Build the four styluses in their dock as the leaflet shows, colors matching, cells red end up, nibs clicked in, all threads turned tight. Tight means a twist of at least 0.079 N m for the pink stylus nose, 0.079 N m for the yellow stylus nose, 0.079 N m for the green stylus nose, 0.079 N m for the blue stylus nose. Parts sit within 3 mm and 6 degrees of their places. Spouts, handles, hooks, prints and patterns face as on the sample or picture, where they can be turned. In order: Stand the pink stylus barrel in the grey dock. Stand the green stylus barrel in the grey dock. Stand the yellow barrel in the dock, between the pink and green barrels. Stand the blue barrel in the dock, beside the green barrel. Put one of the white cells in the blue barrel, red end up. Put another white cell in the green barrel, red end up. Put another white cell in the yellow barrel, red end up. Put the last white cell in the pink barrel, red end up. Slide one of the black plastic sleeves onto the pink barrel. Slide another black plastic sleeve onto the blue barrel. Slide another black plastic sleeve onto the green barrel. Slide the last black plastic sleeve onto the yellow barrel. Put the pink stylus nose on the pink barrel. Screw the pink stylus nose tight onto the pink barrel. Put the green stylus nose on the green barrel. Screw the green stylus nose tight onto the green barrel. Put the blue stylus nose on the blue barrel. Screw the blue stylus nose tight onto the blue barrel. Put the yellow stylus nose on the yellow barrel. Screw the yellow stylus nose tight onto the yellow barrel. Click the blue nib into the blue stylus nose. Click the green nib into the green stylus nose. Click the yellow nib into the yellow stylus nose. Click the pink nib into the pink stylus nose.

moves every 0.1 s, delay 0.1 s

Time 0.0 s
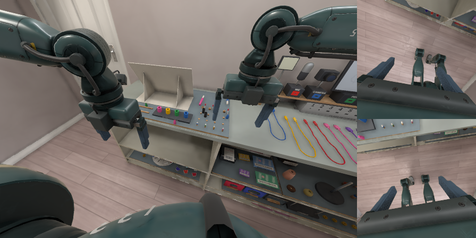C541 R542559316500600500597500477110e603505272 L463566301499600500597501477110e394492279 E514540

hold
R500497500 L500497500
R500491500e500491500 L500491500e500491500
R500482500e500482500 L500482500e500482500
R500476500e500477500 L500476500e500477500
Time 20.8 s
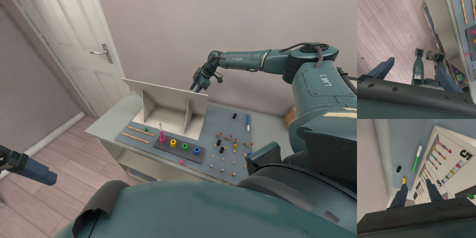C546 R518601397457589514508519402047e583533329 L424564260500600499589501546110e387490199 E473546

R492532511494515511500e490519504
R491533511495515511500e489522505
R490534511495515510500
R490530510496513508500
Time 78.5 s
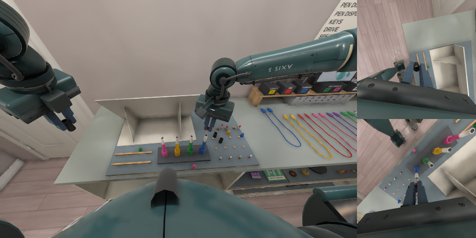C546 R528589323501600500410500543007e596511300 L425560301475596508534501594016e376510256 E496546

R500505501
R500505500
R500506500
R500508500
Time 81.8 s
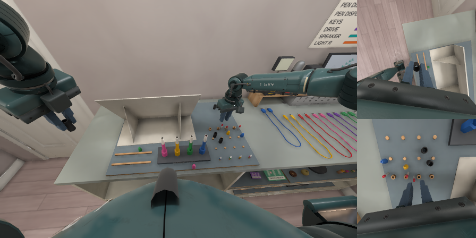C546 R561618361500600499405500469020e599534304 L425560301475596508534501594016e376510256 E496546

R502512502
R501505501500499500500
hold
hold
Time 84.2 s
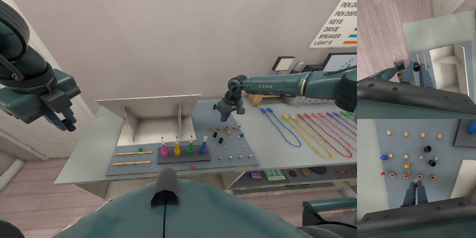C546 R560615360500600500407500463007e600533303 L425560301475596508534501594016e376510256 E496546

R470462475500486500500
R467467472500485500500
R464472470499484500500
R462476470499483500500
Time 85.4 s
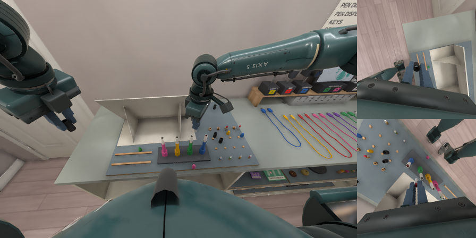C546 R515588323500600501454501411007e586514307 L425560301475596508534501594016e376510256 E496546

R494504495
hold
hold
hold
R500503500
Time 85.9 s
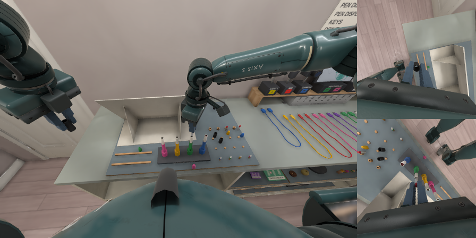C546 R513589322500600500457500410007e584514307 L425560301475596508534501594016e376510256 E496546

R500505500
R500506500
R500505500
R500505501
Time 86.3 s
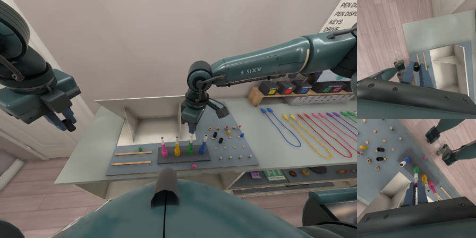C546 R513591322500600500457500410007e584515307 L425560301475596508534501594016e376510256 E496546

R500506501
R500508500
R500511499
R500512500
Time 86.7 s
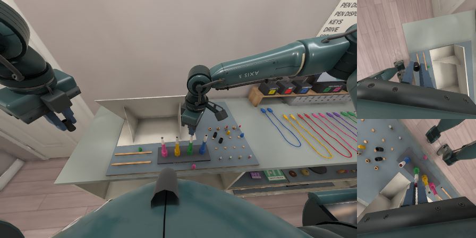C546 R513594322500600500457500410007e584517308 L425560301475596508534501594016e376510256 E496546

R500512500
R500510500
R500508500
hold
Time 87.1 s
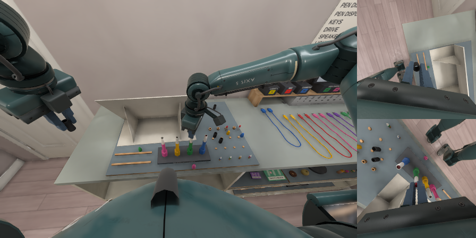C546 R513599322500600500457500410007e583519309 L425560301475596508534501594016e376510256 E496546

R500501500
hold
hold
R500500500500500500513
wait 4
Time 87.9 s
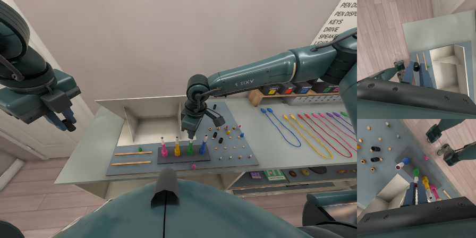C546 R513599322500600500457500410008e583519309 L425560301475596508534501594016e376510256 E496546

hold
hold
hold
R504496502
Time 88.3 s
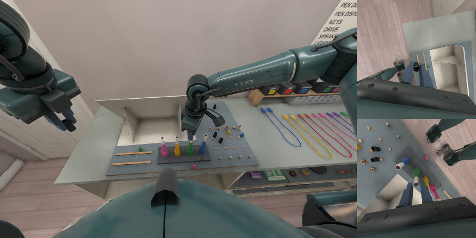C546 R513599322500600500457500410020e583519309 L425560301475596508534501594016e376510256 E496546

R509489506
R519485513e515491491
R531486521
R540491527
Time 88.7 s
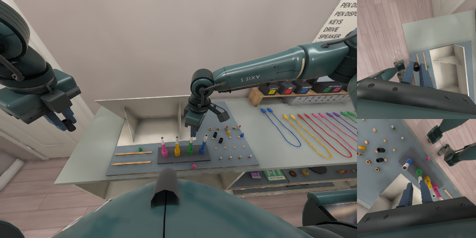C546 R518595325500600500457500410020e587517307 L425560301475596508534501594016e376510256 E496546

R543496529
R543500529
R543504528
R542508528
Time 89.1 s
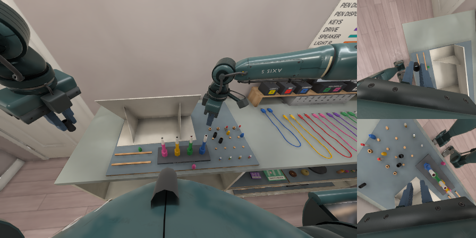C546 R535593337500600500457500410020e599519301 L425560301475596508534501594016e376510256 E496546

R541512528
R540517527e509509495
R538523526
R533528523
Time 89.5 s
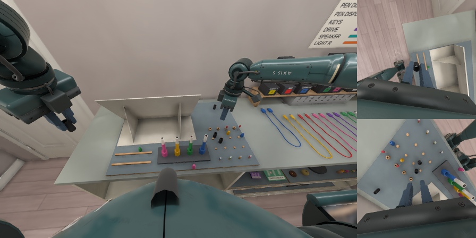C546 R553598349500600500457500410020e605524298 L425560301475596508534501594016e376510256 E496546

R529536520
R523538515
R514535509
R507529505
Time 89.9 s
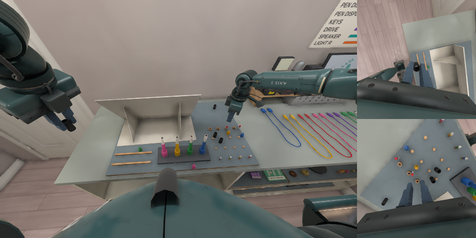C546 R566613357500600499457499410020e605531299 L425560301475596508534501594016e376510256 E496546

R503521503
R501513501
hold
hold
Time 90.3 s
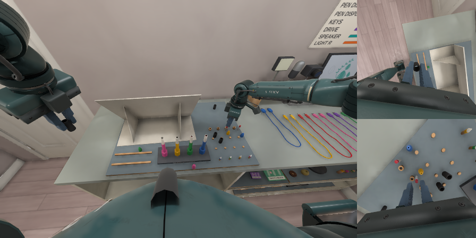C546 R568622359500600500457500410020e604536300 L425560301475596508534501594016e376510256 E496546

hold
hold
R500508500
R500515500
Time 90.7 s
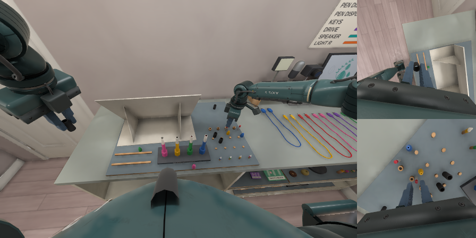C546 R568624359500600500457500410020e604537301 L425560301475596508534501594016e376510256 E496546

R500514500
R500508501
hold
R500501500
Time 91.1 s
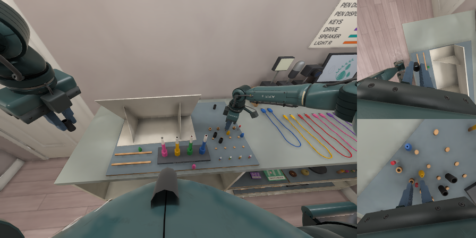C546 R568628359500600500457500410020e603539301 L425560301475596508534501594016e376510256 E496546

R500500500500500500487
hold
hold
hold
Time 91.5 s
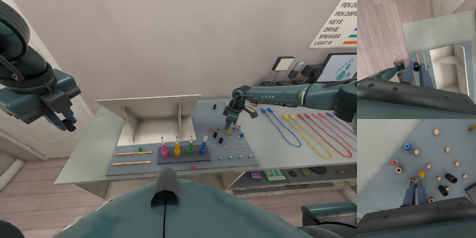C546 R568628359500600500457500410007e603539301 L425560301475596508534501594016e376510256 E496546

hold
R500497500500500500497
R500494500
R500491500e500492499
R499487499
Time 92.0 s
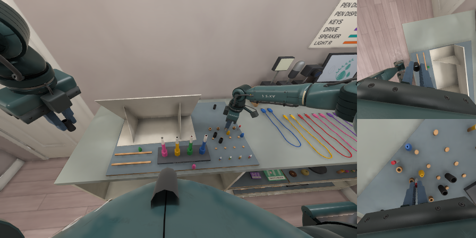C546 R568626359500600500457500410007e603538301 L425560301475596508534501594016e376510256 E496546

R496477498500499500500
R493467496500497500500
R484459492500493500500
R476456487500489500500
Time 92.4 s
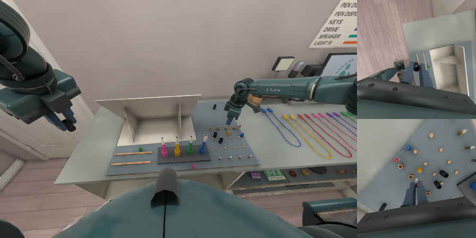C546 R566615357500600500460500408007e605531299 L425560301475596508534501594016e376510256 E496546

R469459483500487500500
R464463480500485500500
R461467478499483500500e489480504
R459470478499482500500
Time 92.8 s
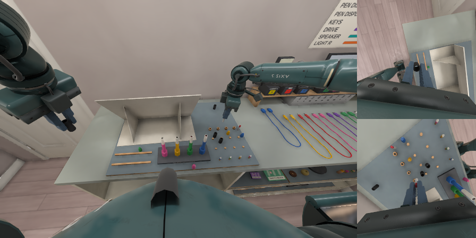C546 R552597350500600501480501402007e603523299 L425560301475596508534501594016e376510256 E496546

R458474477500482500500
R456477476500481500500
R455480476499481500500
R455483476499481500500
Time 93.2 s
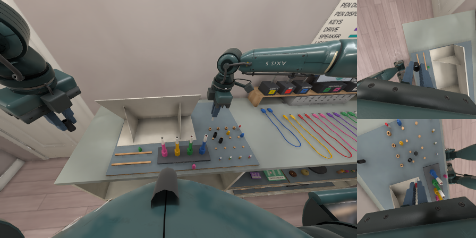C546 R535587341500600501504501400007e598518301 L425560301475596508534501594016e376510256 E496546

R455486476500481500500
R456490476500481500500e471488510
R456495476500481501500
R457501477500481501500
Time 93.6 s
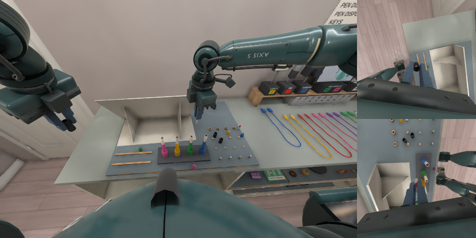C546 R516581331501600501532500405007e586513306 L425560301475596508534501594016e376510256 E496546

R464509481500484500500
R472516485500488500500
R484518491499493500500
R493516496
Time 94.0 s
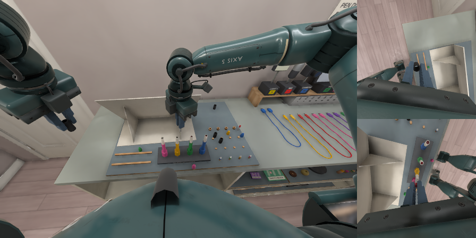C546 R500584322501600501554501416007e573514311 L425560301475596508534501594016e376510256 E496546

R498509500500499501500
hold
hold
hold
